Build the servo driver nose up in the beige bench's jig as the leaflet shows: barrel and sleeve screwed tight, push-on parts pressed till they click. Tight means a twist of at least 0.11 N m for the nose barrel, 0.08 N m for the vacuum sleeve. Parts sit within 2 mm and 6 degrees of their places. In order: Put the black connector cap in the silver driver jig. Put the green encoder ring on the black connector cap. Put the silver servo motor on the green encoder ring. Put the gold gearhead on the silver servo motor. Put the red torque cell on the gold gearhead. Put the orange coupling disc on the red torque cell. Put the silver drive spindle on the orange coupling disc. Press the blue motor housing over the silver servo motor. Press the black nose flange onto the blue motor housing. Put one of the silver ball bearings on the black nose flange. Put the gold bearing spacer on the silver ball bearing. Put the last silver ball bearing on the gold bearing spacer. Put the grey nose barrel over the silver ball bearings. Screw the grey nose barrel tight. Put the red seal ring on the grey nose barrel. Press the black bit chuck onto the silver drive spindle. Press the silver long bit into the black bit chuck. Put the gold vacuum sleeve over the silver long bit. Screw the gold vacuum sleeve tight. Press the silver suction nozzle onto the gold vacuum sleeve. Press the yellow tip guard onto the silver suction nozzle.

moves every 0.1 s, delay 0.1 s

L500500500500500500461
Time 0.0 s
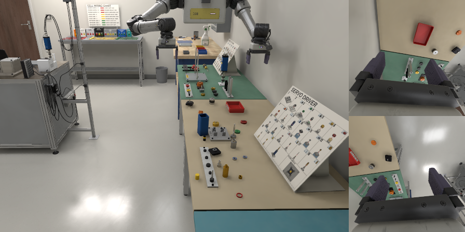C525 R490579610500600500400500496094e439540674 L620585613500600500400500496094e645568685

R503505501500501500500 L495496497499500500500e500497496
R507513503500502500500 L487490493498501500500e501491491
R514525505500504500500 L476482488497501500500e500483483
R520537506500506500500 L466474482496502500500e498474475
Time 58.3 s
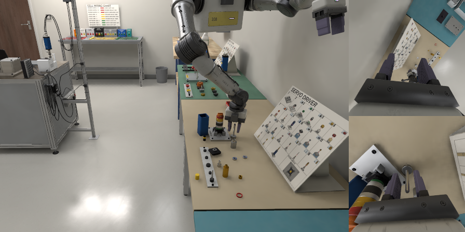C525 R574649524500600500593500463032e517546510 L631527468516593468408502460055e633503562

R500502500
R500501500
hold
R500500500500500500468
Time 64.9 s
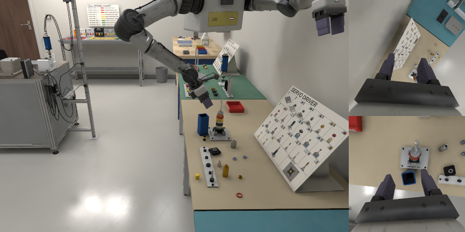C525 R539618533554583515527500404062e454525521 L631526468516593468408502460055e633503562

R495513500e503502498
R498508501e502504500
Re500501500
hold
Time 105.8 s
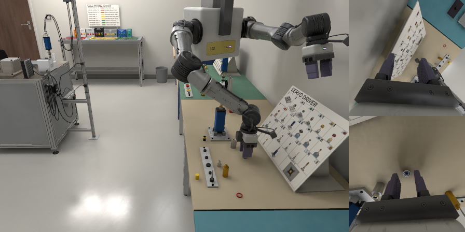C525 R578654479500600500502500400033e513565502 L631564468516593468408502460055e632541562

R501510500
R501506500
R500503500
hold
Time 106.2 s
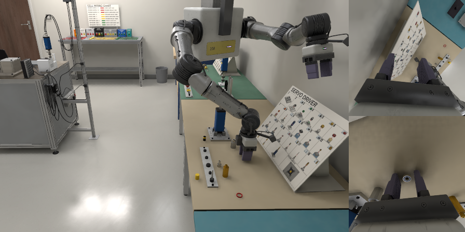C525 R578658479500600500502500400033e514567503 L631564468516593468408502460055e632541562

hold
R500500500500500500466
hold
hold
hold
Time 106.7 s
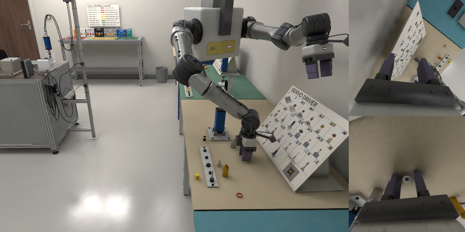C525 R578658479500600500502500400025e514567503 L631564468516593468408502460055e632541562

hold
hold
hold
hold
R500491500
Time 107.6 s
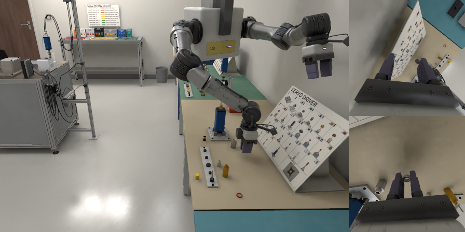C525 R577644480500600500502500400018e509558501 L631564468516593468408502460055e633541562

R491455521
R489459528
R487461531e477475500
R486464533
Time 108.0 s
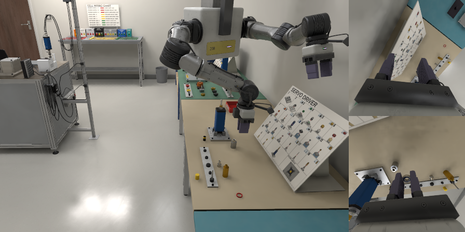C525 R573626491500600499502499400018e498547500 L631564468516593468408502460055e632541562

R485465535
R485469538
R484473541
R483478543
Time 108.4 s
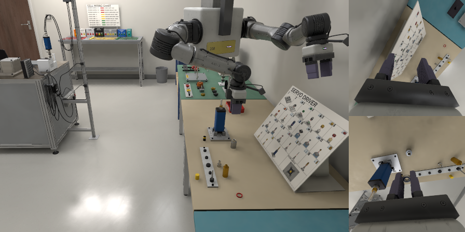C525 R566612508500600500502500400018e488540501 L631564468516593468408502460055e632541562

R482484544e486492504
R482490543e489493503
R484494539
R489500527
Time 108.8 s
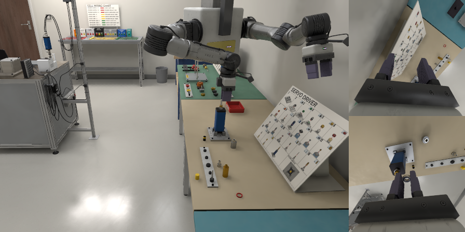C525 R558606526500600500502500400018e483537503 L631564468516593468408502460055e632541562

R494504516
R497503507
hold
hold
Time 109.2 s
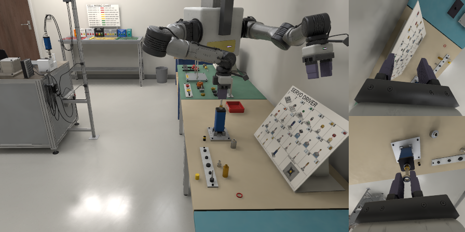C525 R556608530500600500502500400018e483538503 L631564468516593468408502460055e632541562

hold
R501503500
R501507500
R500512500
R500515500
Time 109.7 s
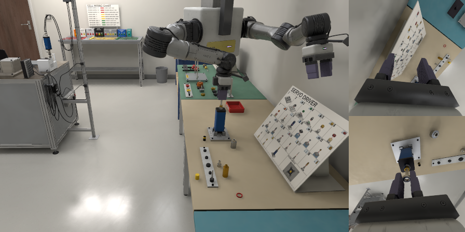C525 R557610530500600500502500400018e483540503 L631564468516593468408502460055e632541562

R500515500
R500513500
R500509500
R500506500
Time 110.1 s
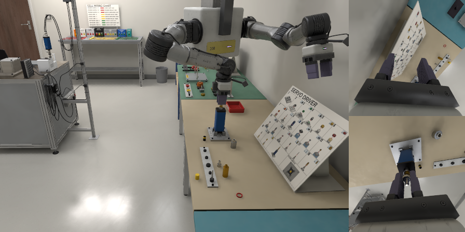C525 R557616530500600500502500400018e484543503 L631564468516593468408502460055e632541562

hold
hold
R500501500500500500513
hold
hold
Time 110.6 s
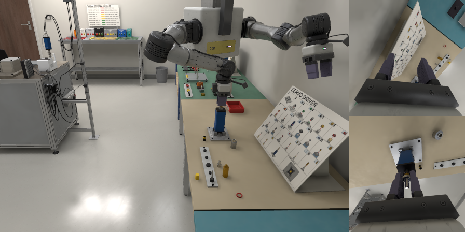C525 R557616530500600500502500400018e484544502 L631564468516593468408502460055e632541562

hold
R500501500
hold
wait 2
R500491500
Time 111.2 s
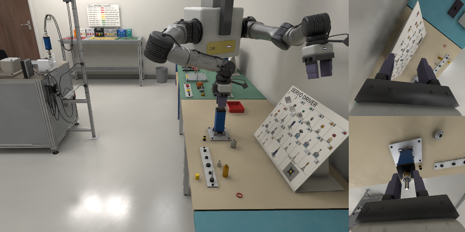C525 R557617530500600500502500400031e485544502 L631564468516593468408502460055e632541562

R501481499500500500509
R510472495e505482498 Le500500499
R521470491e517480496
R533485485e527489493
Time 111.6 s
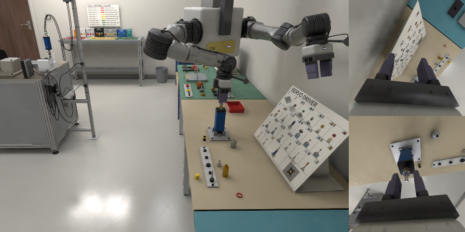C525 R558610529500600500502500400035e485540502 L631564468515593468408501460055e632541562

R538506480e535503493
R532524477e530513494
R520535475e518517497
R506540474
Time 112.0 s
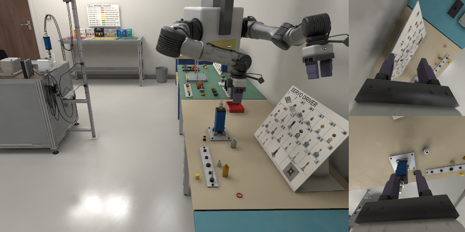C525 R574612520499600501502501400040e500541500 L631564468516593468408502460055e632541562

R496543474
R491544475
R490545476
R491541477e500517502
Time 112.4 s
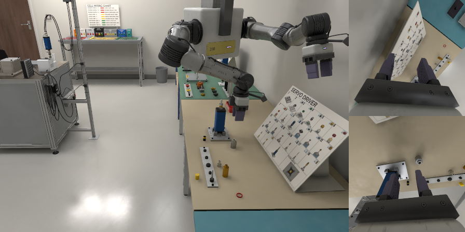C525 R573630508499600501502501400040e499551500 L631564468516593468408502460055e632541562

R492536480
R494525486
R496516492
R498508496
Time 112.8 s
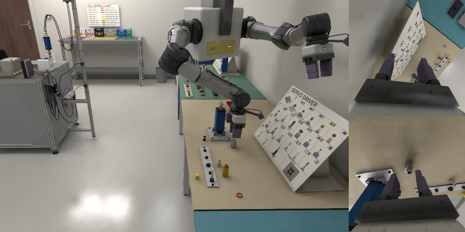C525 R570644501500600500502500400040e500556501 L631564468516593468408502460055e633541562

hold
hold
hold
R500505500
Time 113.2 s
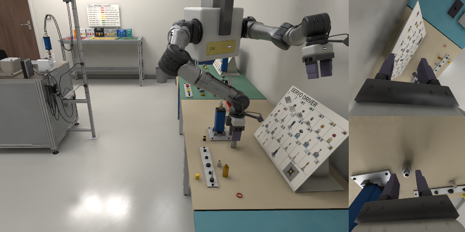C525 R569645500500600500502500400040e500557501 L631564468516593468408502460055e633541562

R500511500
R500517501
R500520500
R500517500
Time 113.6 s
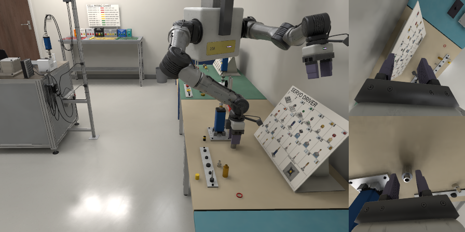C525 R569652500500600500502500400040e501561502 L631564468516593468408502460055e633541562

R500511500
hold
R500501500
R500500500500500500460
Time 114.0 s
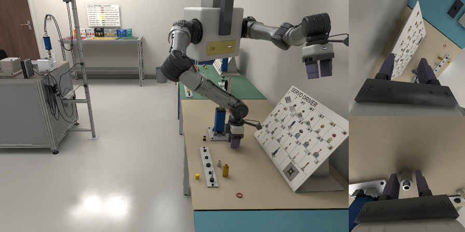C525 R569655500500600500502500400040e502562502 L631564468516593468408502460055e633541562

hold
hold
hold
hold
hold
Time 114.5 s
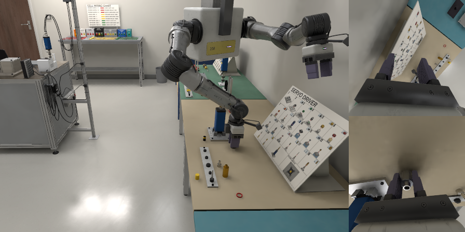C525 R569655500500600500502500400025e502562502 L631564468516593468408502460055e633541562

hold
hold
R500490500
R500479500500499500500
R500470500500494500500e493481497
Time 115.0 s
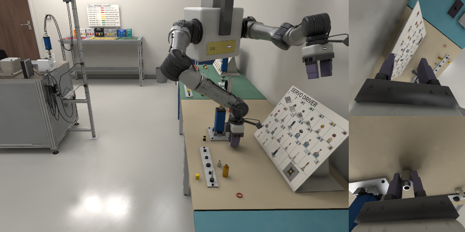C525 R569650500500600500502500400025e501560502 L631564468516593468408502460055e633541562

R500466500500486500500e492477497
R500469500500475500500e495477497
R499475501500466500500
R499477502500462500500
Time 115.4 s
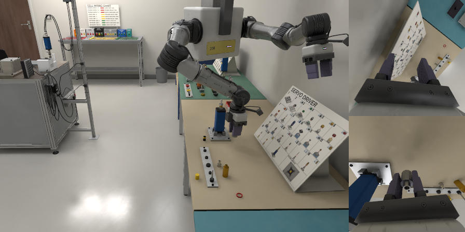C525 R569637501500600500537500407025e498551500 L631564468516593468408502460055e633541562

R499477504500461500500
R498478505500461500500
R497479507500461500500e495484500
R497480508500461500500e496484500
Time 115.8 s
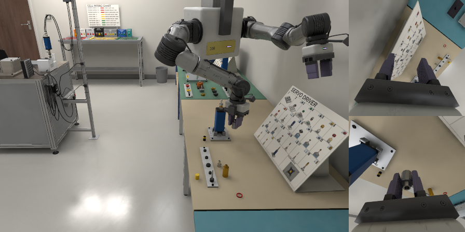C525 R568628503500600500583500444025e495544500 L631564468516593468408502460055e633541562

R496480509500462500500e495484500
R495481511500462501500
R495480511500461501500
R495481511501461500500
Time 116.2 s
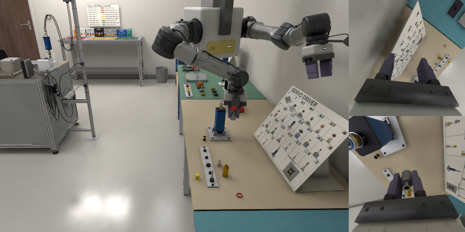C525 R566619507500600500600500500025e493538501 L631564468516593468408502460055e633541562

R495482511501462500500
R495484512500462500500e496488502
R496484512500461500500e496487502
R495485512500461500500e495489502
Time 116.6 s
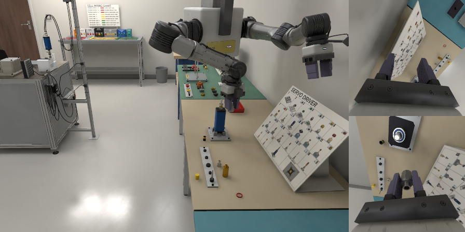C525 R564611513500600500583500555025e490533501 L631564468516593468408502460055e632541562

R494486513500462500500e494490502
R493487516500462500500e493490502
R492487519500461500500
R491489520500461500500
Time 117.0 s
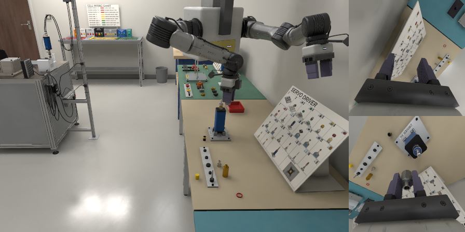C525 R561605520500600500538500592025e487529502 L631564468516593468408502460055e633541562

R491492519500462501500
R493495517500462501500
R494498515500464500500e498495501
R495502512501476500500
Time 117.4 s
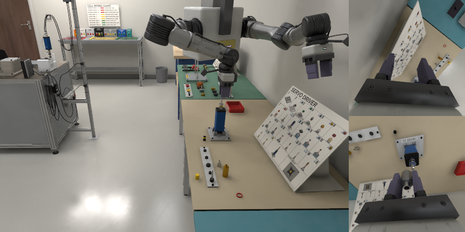C525 R558603527500600499482501598025e486527503 L631564468516593468408502460055e633541562

R496504510501490500500
R498503506
hold
hold
